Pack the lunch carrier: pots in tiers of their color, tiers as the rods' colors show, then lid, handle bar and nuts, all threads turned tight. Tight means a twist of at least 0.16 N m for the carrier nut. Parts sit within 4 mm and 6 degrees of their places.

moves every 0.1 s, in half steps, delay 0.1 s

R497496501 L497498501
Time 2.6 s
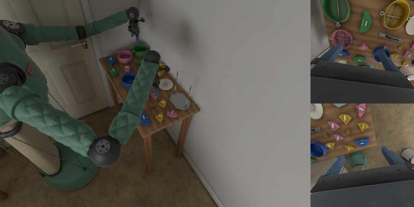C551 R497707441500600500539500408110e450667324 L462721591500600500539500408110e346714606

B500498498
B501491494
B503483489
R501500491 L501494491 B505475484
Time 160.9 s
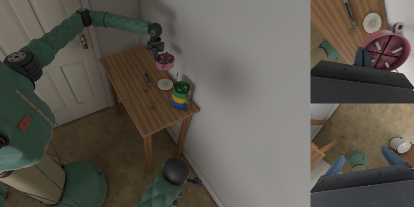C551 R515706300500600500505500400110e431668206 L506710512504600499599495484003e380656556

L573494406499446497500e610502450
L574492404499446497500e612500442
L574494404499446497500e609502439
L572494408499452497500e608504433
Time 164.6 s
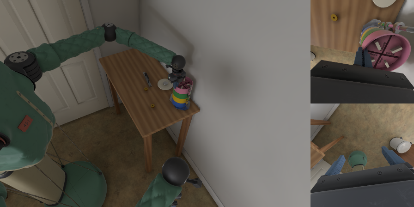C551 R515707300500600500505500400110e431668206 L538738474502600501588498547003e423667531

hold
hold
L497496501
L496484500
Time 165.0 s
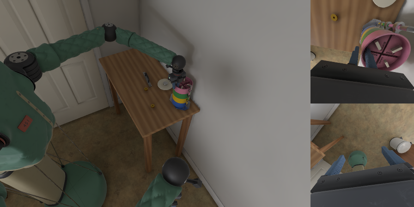C551 R515707300500600500505500400110e431668206 L538738474502600501588498547020e423667531

L495470501499500502500
L490454510e511482493
L479442525500500500538
L458450549500502500500
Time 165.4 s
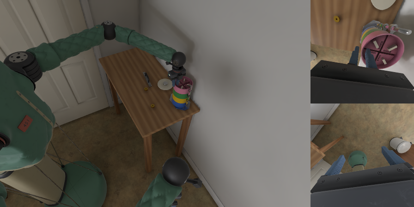C551 R515707300500600500505500400110e431668206 L537731476501600500588499547020e422665532

L441472574
L440486592500502500500
L447494599500504500500e448496534
L468498604e461496524
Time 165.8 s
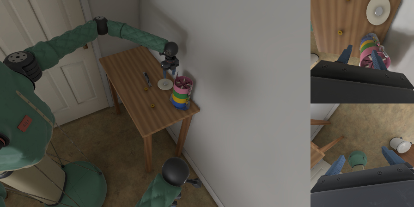C551 R515706300500600500505500400110e431668206 L525726493501600501589498546058e409662542

L487498603500502500500e482502511
L499508597502504501500
L508522581
L510552566500502500500
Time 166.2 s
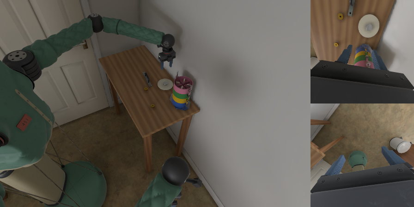C551 R515707300500600500505500400110e431667206 L523728515501600500590499543058e400661548

L509580549500502500500
L505600535500504500500e529536482
L503606523501504498500e530538480
L500602512e531544479
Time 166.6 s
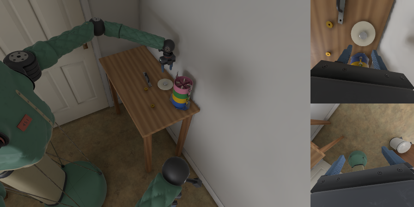C551 R515707300500600500505500400110e431668206 L525747526500600500591500541058e400667547

L499598506501502498500e535540476
L499586502500504500500
L498568499
L497546498
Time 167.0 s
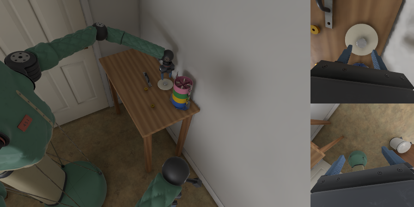C551 R515707300500600500505500400110e431668206 L526768527500600500592500539058e403674544

L497524498
L498508499
hold
hold
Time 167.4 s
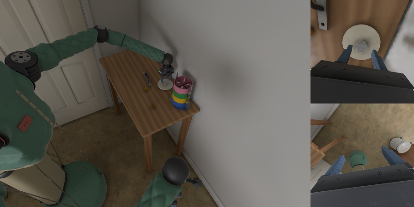C551 R515706300500600500505500400110e431668206 L526774528501600500592499539058e404678543

hold
L498504496
L498514496502500501500
L496524495
L498530496
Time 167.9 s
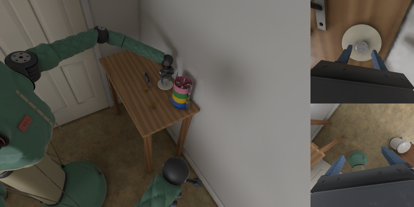C551 R515707300500600500505500400110e431668206 L526777527500600501592500539058e405679543

L498524496
L498514496
L497504498
hold
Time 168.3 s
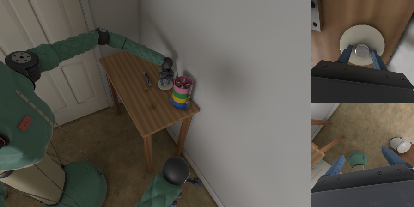C551 R515707300500600500505500400110e431668206 L525782527500600501592500539058e406681541

L498496499500500500460
L498496499500500500460
L499496497500500500460
L499496497500500500490
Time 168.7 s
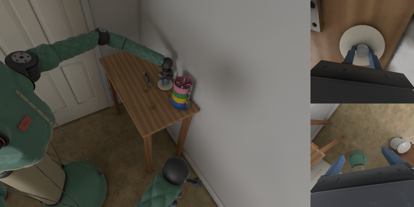C551 R515706300500600500505500400110e431668206 L525782527500600500592500539038e406682541

L498496499500500500490
L497496498500500500490
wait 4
L498482499
L498462499
